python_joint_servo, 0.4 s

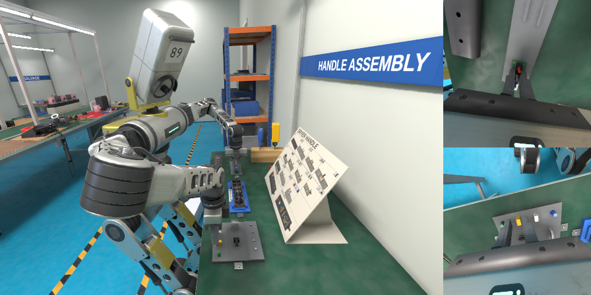R joints 106 49 -126 134 -99 66 -112, 305 -180 47, 0 0 -100, -25 97 0, 23. L joints 102 88 -126 134 74 -73 -27, 275 327 26, 0 0 -100, 97 26 0, 11. Torso joints 336. Base. Camera 466 -655 524, -25 90 -35, 97 25 -4
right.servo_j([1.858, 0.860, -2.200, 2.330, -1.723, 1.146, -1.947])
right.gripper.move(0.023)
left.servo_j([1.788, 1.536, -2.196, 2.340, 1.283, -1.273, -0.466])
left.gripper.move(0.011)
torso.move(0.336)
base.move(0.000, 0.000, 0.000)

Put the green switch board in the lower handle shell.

right.servo_j([1.857, 0.860, -2.200, 2.330, -1.723, 1.145, -1.948])
left.servo_j([1.881, 1.546, -2.055, 2.405, 1.446, -1.446, -0.445])
left.gripper.move(0.006)
